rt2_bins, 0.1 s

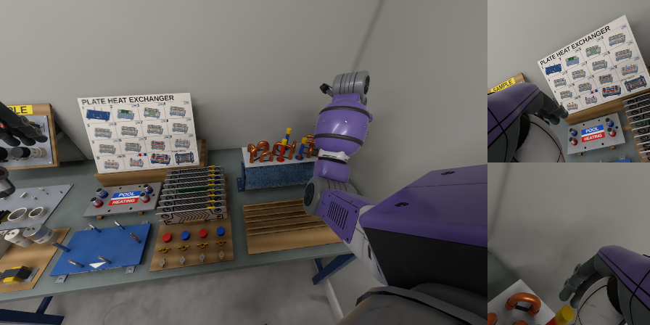R 386 -591 257, 4 -3 -100, -9 -100 3, 29, tips 15 25 124, 24 69 126, 6 69 125, -10 41 64. L 408 167 444, 0 0 -100, -100 0 0, 96, tips 15 12 123, 21 -106 124, 4 -106 125, -13 -107 122. Base. Head -27 44. Camera 102 -37 609, 64 -33 -70, -46 -89 0

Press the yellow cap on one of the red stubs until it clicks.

0 128 128 128 128 128 128 176 128 128 128 128 128 128 128 128 128 128 128 129 128 128 128 128 128 128 0 128 128 128 128 128 128 128 128 128 128 128 128 128 128 128 128 128
